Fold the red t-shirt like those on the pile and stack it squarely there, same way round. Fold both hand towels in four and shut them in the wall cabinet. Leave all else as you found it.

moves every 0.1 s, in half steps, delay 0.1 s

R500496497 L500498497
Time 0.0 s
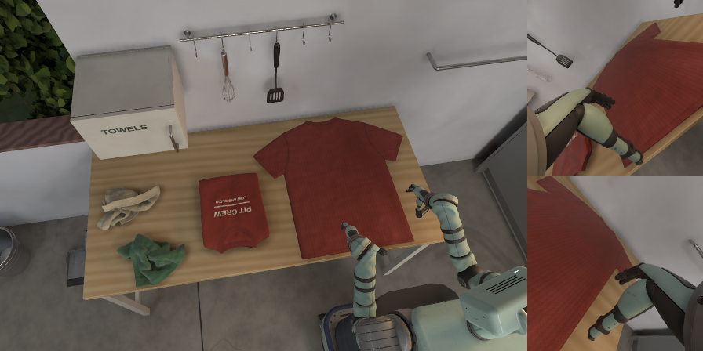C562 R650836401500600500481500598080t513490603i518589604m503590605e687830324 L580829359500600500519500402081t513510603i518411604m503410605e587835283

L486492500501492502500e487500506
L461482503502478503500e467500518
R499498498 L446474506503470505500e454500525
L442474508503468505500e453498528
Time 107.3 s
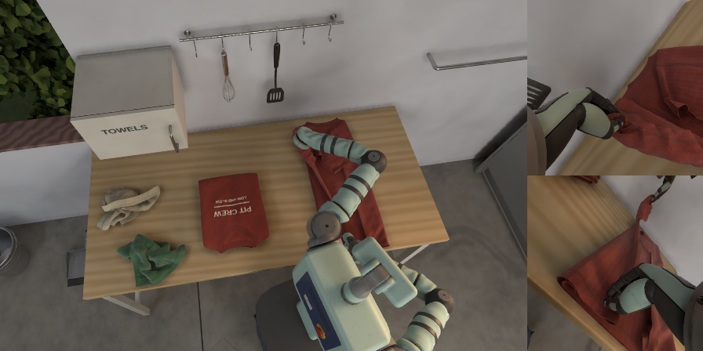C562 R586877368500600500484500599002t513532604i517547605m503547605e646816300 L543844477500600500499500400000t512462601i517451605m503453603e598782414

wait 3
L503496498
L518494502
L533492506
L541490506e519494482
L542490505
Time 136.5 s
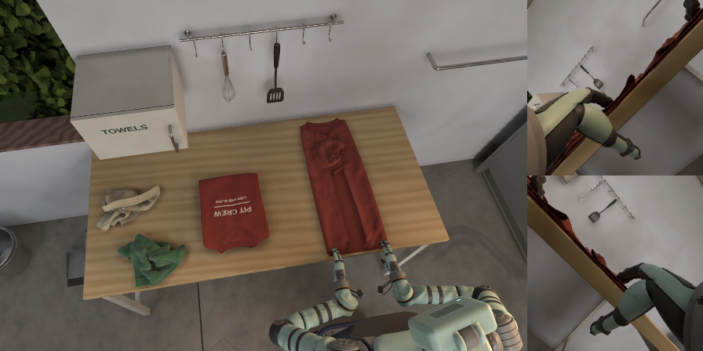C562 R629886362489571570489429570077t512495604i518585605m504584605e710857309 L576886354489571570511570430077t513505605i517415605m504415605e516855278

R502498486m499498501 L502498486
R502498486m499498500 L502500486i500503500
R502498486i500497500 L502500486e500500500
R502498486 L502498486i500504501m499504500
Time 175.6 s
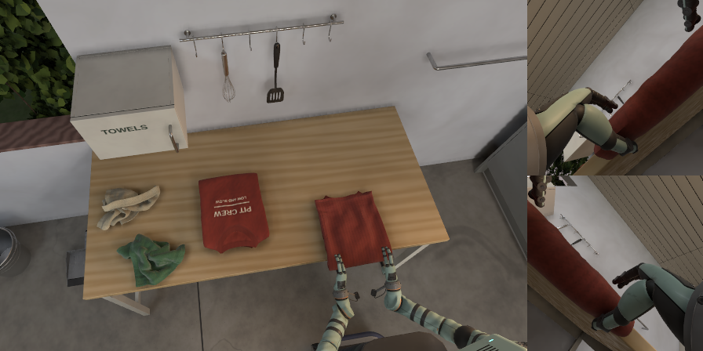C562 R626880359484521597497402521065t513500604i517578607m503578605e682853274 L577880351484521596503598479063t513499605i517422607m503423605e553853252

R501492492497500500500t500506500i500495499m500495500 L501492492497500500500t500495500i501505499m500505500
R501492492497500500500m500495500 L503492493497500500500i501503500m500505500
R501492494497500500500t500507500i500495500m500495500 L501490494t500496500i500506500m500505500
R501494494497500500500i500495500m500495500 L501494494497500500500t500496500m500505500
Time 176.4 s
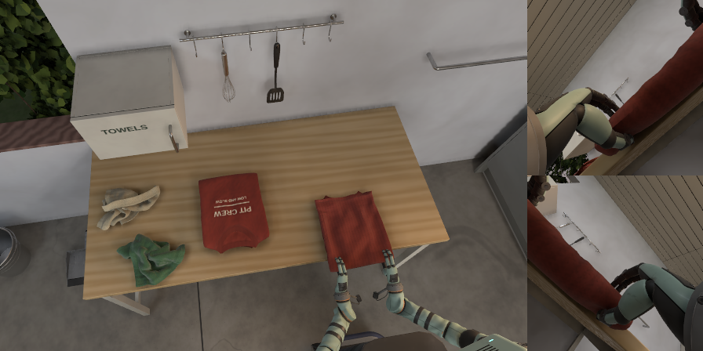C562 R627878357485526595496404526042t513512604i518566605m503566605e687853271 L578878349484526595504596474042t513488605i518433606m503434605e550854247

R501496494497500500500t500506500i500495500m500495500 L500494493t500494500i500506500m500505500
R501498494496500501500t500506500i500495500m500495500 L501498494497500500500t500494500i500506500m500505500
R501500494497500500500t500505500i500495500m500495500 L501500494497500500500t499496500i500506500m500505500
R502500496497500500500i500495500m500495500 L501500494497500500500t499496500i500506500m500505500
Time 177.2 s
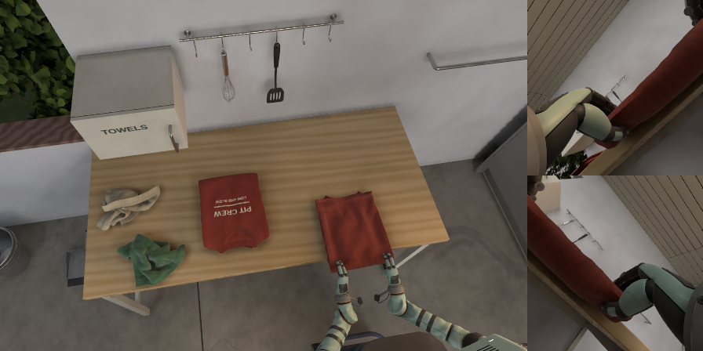C562 R627879355485532594495405531017t513524605i518554606m504554605e689854268 L578879347485532594505595469017t513476605i518447606m504446606e549854244

R500500497497500500500t499505500i500494500m500494500 L501500494497500500500i500507499m500506499
R499500496497500500500i500494500m500494500 L500500497497500500500t500493499i500508499m500506499
R500498497t500506500i500493500m500494500 L500498497t499492499i500508498m500506499
Rt500507499i500493499m500493499 Lt499495499m500506500
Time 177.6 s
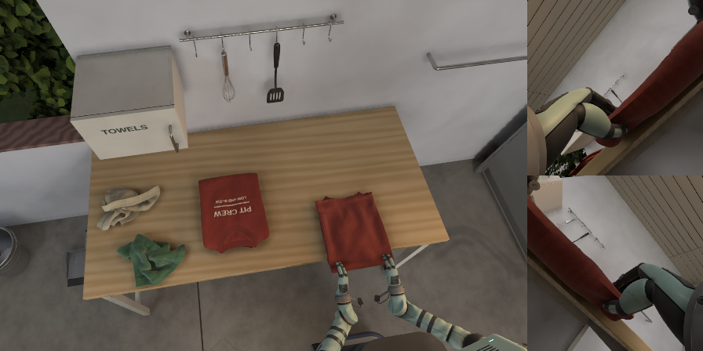C562 R627880354485534593494406534009t513527605i518549606m503549606e689854268 L578880346485534593505594466008t513473605i518452606m503451606e549854243

Rt500508499i500491498m500493499 Lt500496499i500504499m500506499
Rt500504499m500492499 Lm500507499
Ri500496499m500492499 Li499503499m500508499
Rt501520494i498487495m501492496 Lt500490497i499506498m500504498
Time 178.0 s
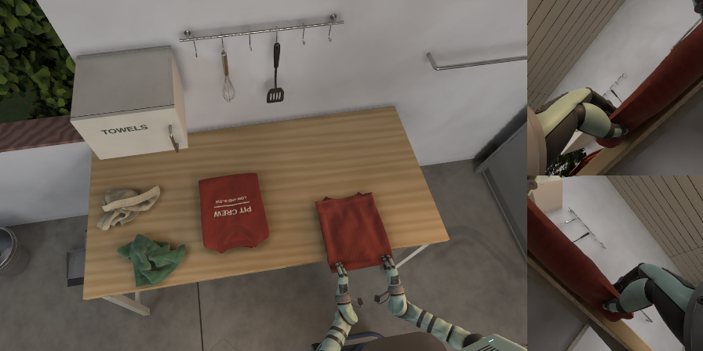C562 R627880354485534593495406534005t513526606i518545606m503544607e690854268 L578880346485534593505594466007t513474606i519454606m503455607e548854243

Rt503534485i497479490m501489492 Lt501475491i498515494m501508495
Rt505543476i497473484m502485489 Lt504463482i497523488m502512491
R500494497m501485490 L500496500t505459477i497527485m502515491
R500480500492500499500 L498480501492500499500
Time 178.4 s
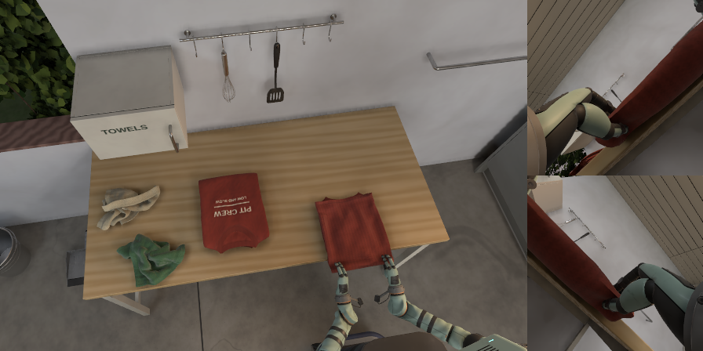C562 R627880354485534593494406534002t513529606i518544606m503544607e690854268 L578880346485534593505594466004t513472605i518455606m503456606e548854243

R501464504486500498500 L500464503484500499500m503514492
R500456503483500497500 L501458502483500497500t505461478
R500456503482500498500 L500456503483500497500
R500454507481500497500 L497452507481500497500
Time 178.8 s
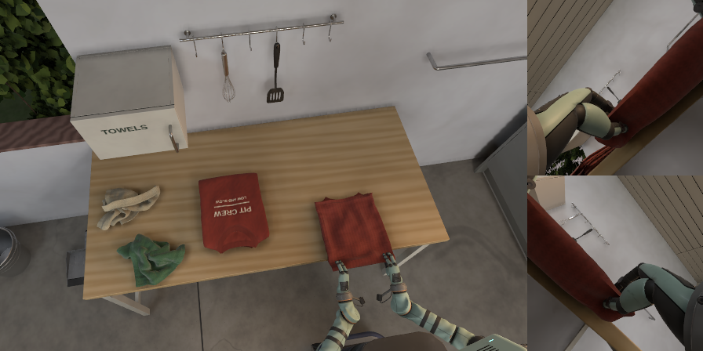C562 R627873355486545588493411544002t513529605i518544606m503544607e694854264 L578873347485544588507590456003t513471605i518455606m503456606e546854239

R498450511481500497500 L498450511481500497500
R498450511481500497500 L498450511481500497500
R498448511481500497500 L498448511481498497500
R498448511481500497500 L498448511481500497500
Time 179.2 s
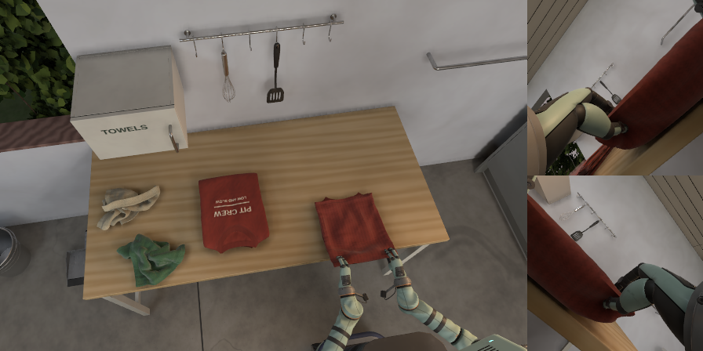C562 R627864357487557581491418556002t513529605i518544606m503544607e693854263 L577865349487556582509583444003t513471605i518455606m503456606e547854237

R499448513481500497500 L498448514479500498500
R499446516479500495500 L497446517479500498500
R495444518477500494500e487492548 L498444518476500497500
R497442519475500496500e490486563 L498444518475500496500
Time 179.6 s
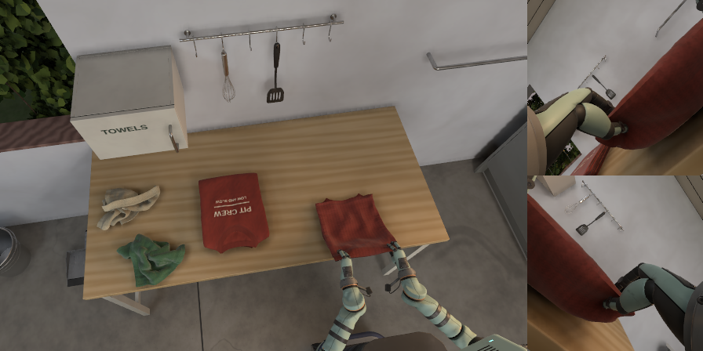C562 R626852361489570570489429570002t513529605i518544606m503544607e690853269 L577852353488570570512571431003t513471605i518455606m503456606e548854244

R497444519476500497500e488482567 L497444519475500496500e497488563
R497444519476500497500e482480569 L498442518476500497500e493482573
R495444518478500496500e476476568 L498444518476500497500e495478574
R495448518481500497500e479474564 L498448518479500495500e497476570
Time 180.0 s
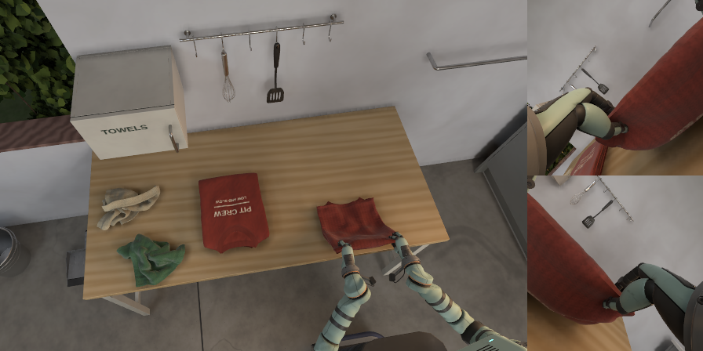C562 R626842365490581558487441580002t513529605i518544606m503544607e688850280 L576842357490581558513559420003t514471605i518455606m503456606e548851255

R497452517482500498500e481472560 L498454518483500497500e496474564
R497456517483500497500e481470557 L497456517483500497500e495472559
R497456517483500497500e482468554 L497456517483500497500e495468559
R497456517483500497500e482464554 L497456517484500499500e497466558
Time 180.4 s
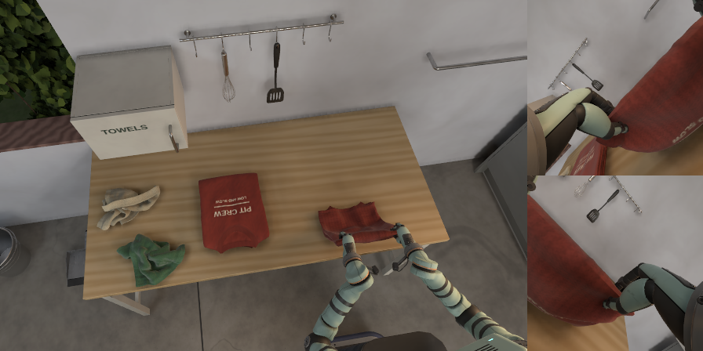C562 R625831369493589544486455588002t513530605i518544606m503544607e683843296 L576831361492590544514545412003t514472605i518455606m503457606e547844273

R497456517483500497500e482462551 L497456517486500498500e498464557
R497456517486500498500e484460550 L497456517485500496500e502462555
R499458516486500498500e485460545 L499458516485500496500e510464549
R501472509e492474527 L499472508490500500500
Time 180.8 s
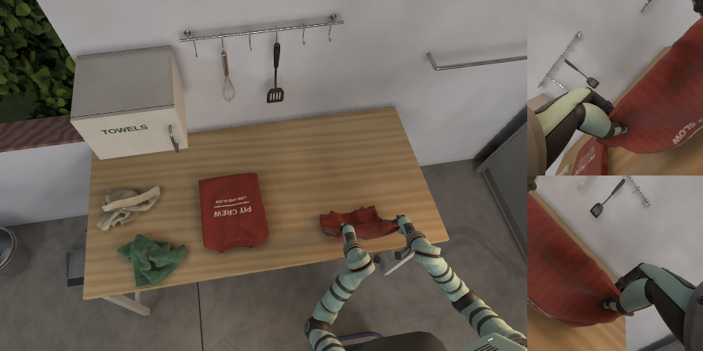C562 R624823373494594533485466593002t513529605i518544606m503544606e679834307 L575823365495594533515534407003t514472605i518455606m503457606e548836284

R500488500
hold
Li497527485
hold
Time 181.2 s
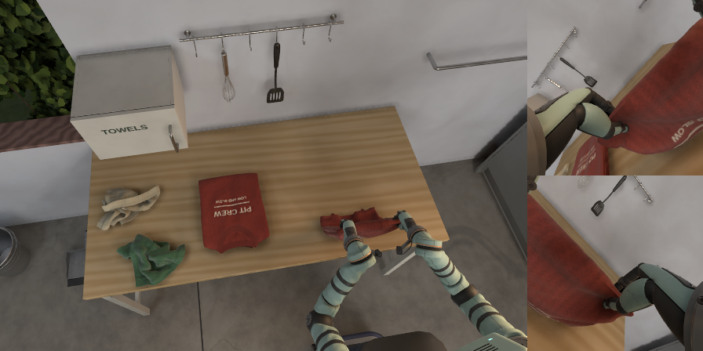C562 R624821374495595531484469594002t513529605i518544606m503544606e679833308 L575821366494595530515531406003t515471605i518455606m503457606e549835285

hold
hold
hold
hold
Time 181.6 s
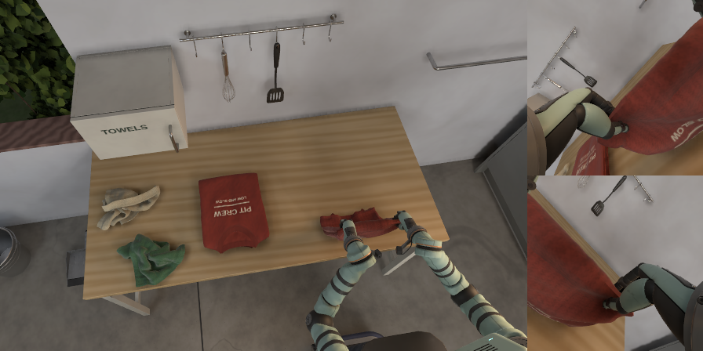C562 R624821374495595531485469594002t513530605i518544606m503544606e679833308 L575821366494595530515531406003t515471605i518455606m503457606e548835285

hold
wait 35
R500490497e489498495 L500490497e513498498
R500478497e477492484 L500478497e527490493
R502464496e474478479 L502464496502500499500e532478490
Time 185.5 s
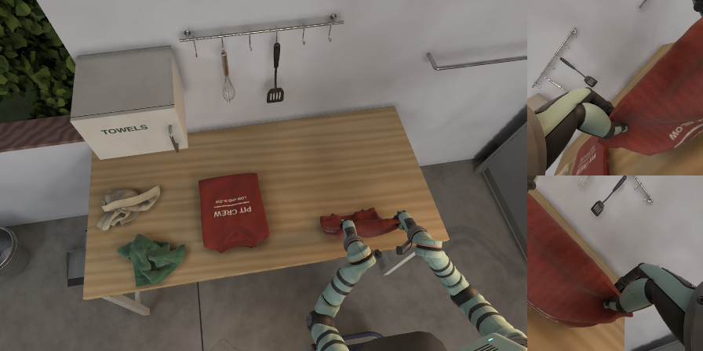C562 R624820374495595531484469594002t513529605i518544606m503544606e676833307 L575820366494595530515531406003t515471605i518455606m503457606e552835285

R501456494e474466479 L502454496e532466490
R499448496e469460480 L502448496e533458492
R500444497e470456482 L500444497e531454496
R502452499e480456485 L500452497e523456494
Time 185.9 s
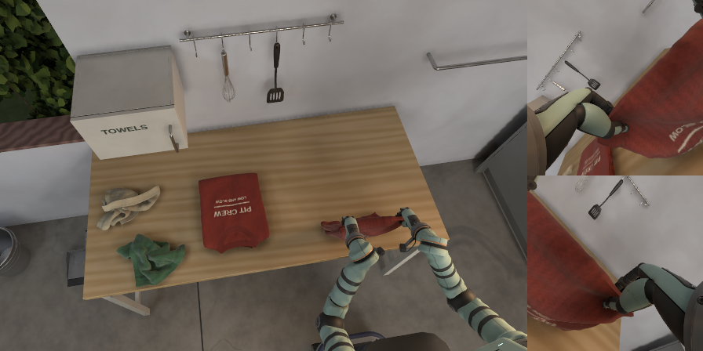C562 R624811374495595531484469594002t513529605i518544606m503543606e671827303 L575811366495595531515532406003t515471605i518455606m503457606e557829283

R500458500e488458486 L500458497e517458493
R499458498e488458486 L499458498e514458493
R500456497e488458486 L502458499e514456493
R500458497e489458488 L500458497e514456493
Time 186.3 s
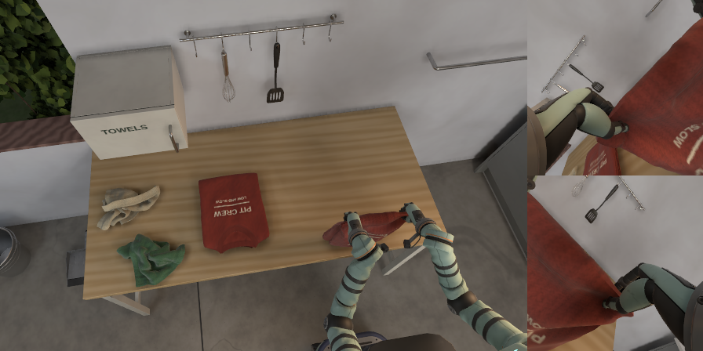C562 R624801374495595531484469594002t513529605i518544606m503543606e667818300 L575801366495595531515531406003t515471605i518455606m503457606e562819282

R500458497e489458488 L500456497e515456494
R500458497e488458489 L500458497e514456495
R502460499e489458488 L500460497e513458494
R500460497e488458489 L500460497e514458495
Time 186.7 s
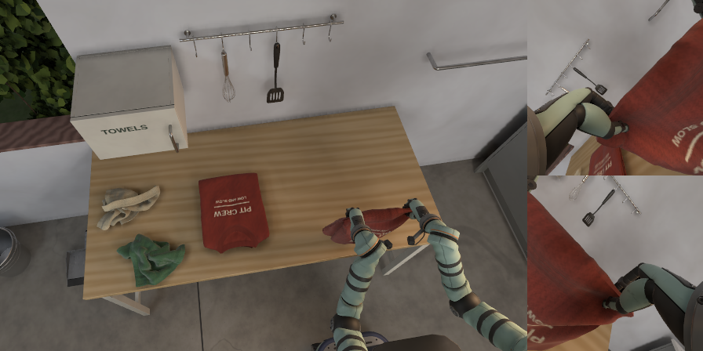C562 R624792374495595531484469594002t513529605i518544606m503543606e664808297 L575792366495595531515531406003t515471605i518455606m503457606e566809280

R500456497e483458490 L502456499e519456496
R500458497e482458488 L500458497e520456498
R500460497e481460487 L500458497e521458495
R500464497e480462485 L500464497e523460494
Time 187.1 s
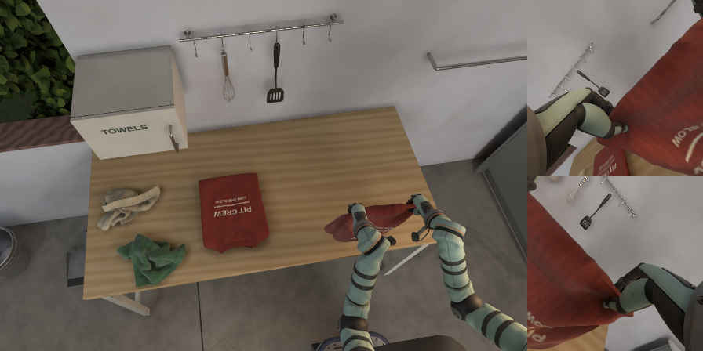C562 R624783374495595531484469594002t513529605i518544606m503543606e660799294 L575783366495595531515531406003t515471605i518455606m503457606e570800279

R502474499e481468484 L500474497e520466491
R500486497e481482487 Le520480494
Re487494492
R500498497
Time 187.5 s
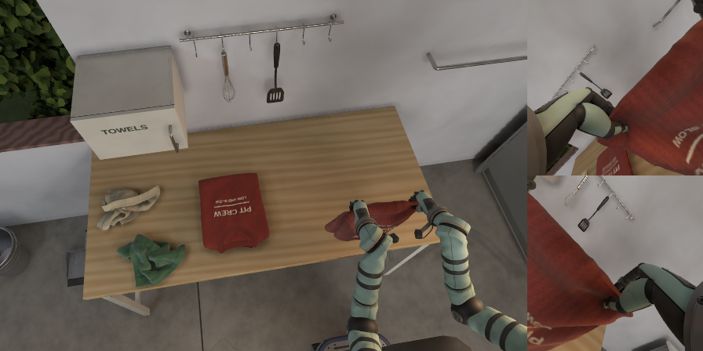C562 R624778374495595531484469594002t513529605i518544606m503543606e656793290 L575778366495595531515531406003t515471605i518455606m503457606e575794277

hold
hold
hold
hold
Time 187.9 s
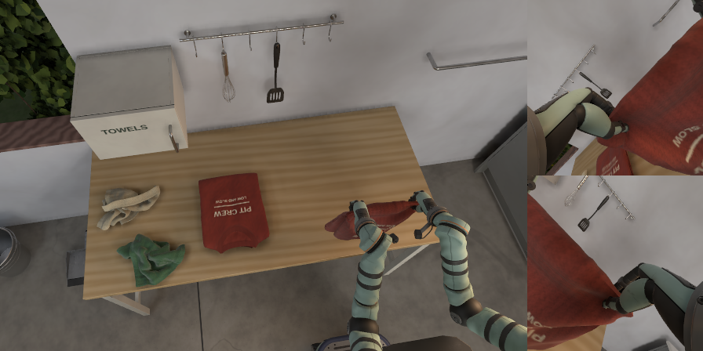C562 R624778374495595531484469594002t513529605i518544606m503543606e655793290 L575779366495595531515531406003t515471605i518455606m503457606e575794277

hold
L500494497
hold
Le467498508
L500494497e421496516
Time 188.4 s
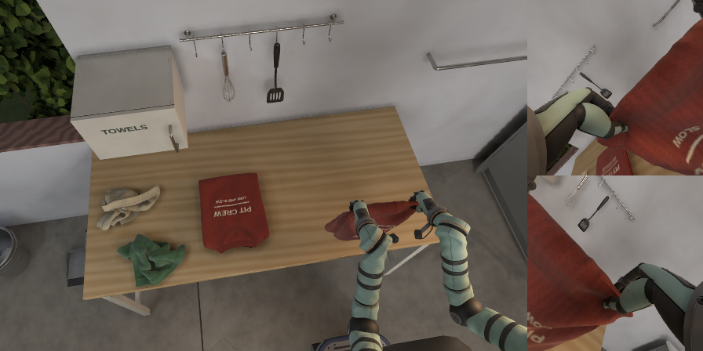C562 R624778374495595531484469594002t513529605i518544606m503543606e655793290 L575778366495595531515531406003t515471605i518455606m503457606e575794277

Le394488520
Le390476520
Le390462520
L500496497e391446522
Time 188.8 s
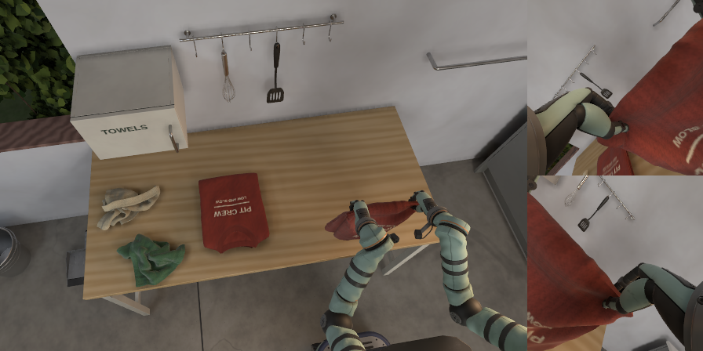C562 R624778374495595531484469594002t513529605i518544606m503543606e655793290 L575778366494595531515532406003t515471605i518455606m503457606e549789281

Le396432521
Le404418523
Le413406522
Le426398520
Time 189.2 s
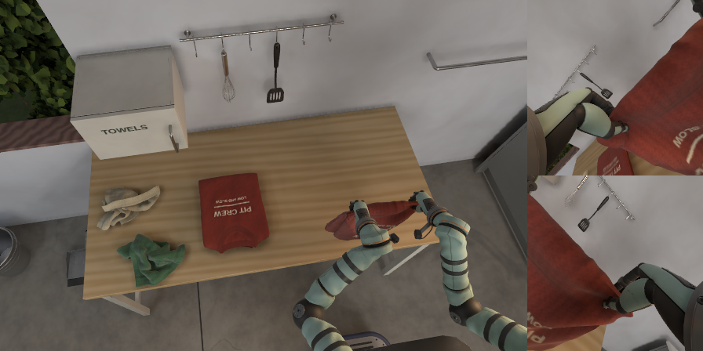C562 R624778374495595531484469594002t513529605i518544606m503543606e655793290 L575779366494595531515532406003t515471605i518455606m503457606e528773286

Le440390519
Re511498509 Le457398515
Re548498530 L499496496
R503494498e580492549 L500494497497500500500
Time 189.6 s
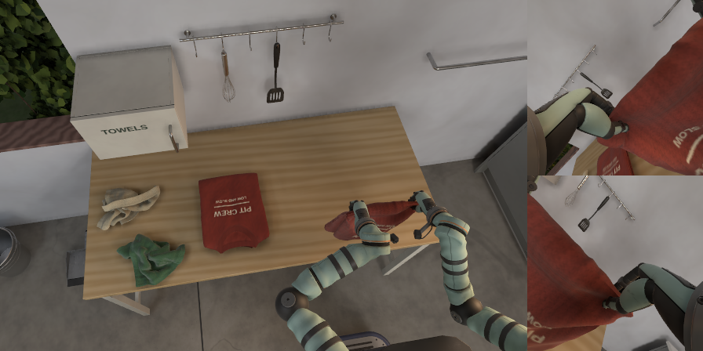C562 R623778374495595531484469594002t513529605i518544606m503543606e656793291 L575778366494595532515532406003t515471605i518455606m503457606e520756289

Re593480557
Re597466559
Re594452559
Re590438556
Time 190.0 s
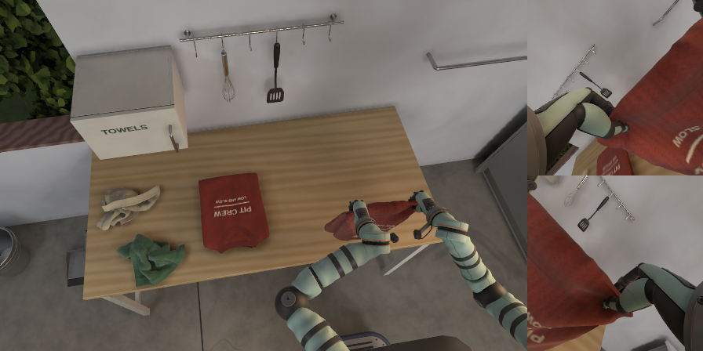C562 R624778374496595531485468594002t513529605i518544606m503543606e680787305 L575778366494595530515531406003t515471605i518455606m503457606e519754289

R500496497e585424555
Re575412552
Re565402548
Re554392543
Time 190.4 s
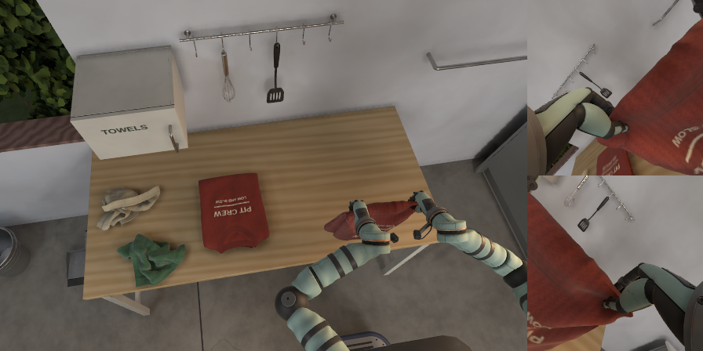C562 R624778374495595532485468594002t513529605i518544606m503543606e696769315 L575778366494595530515531406003t515471605i518455606m503457606e519754289

Re540386536
R506496491496500501500e525414522 L501496492499500498500
R506494481e515460507 L503494481496500498500
R507496468493500500500e507492500 L504496468494500499500
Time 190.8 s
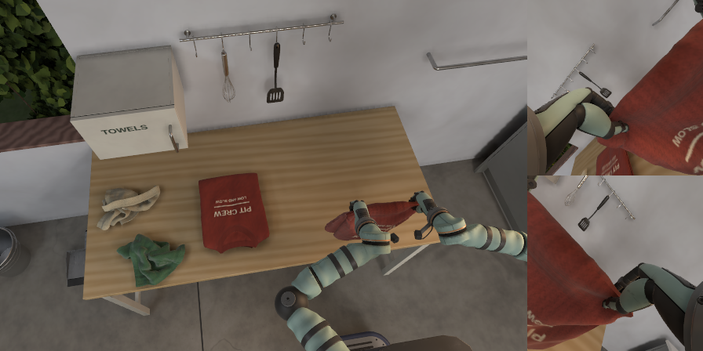C562 R624778372495595530485470594002t513529605i518544606m503543606e703752320 L575778364495596529515529406003t515471605i518455606m503457606e519754289

R508496455490500500500e509498499 L507494454492500499500e491494494
R508494448489500498500 L508494448491500497500e491494494
R508494448491500497500 L508496448492500499500e491494494
R508496448491500497500 L509496447490500500500
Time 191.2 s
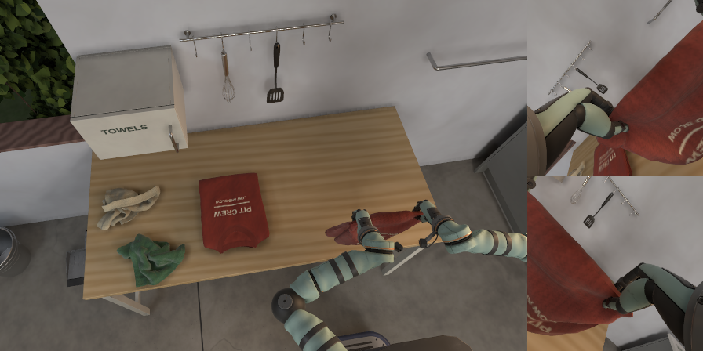C562 R626778362496597523484476596002t513529605i518544606m503543606e705751320 L577778354497597523515524404003t515471605i518455606m503457606e516753287

R509498450489500498500 L511496449489500498500
R511496449489500498500 L509496450489498498500m501514492
R509496447489500498500 L508496448490498500500
R508496448491500497500 L509496447489500498500
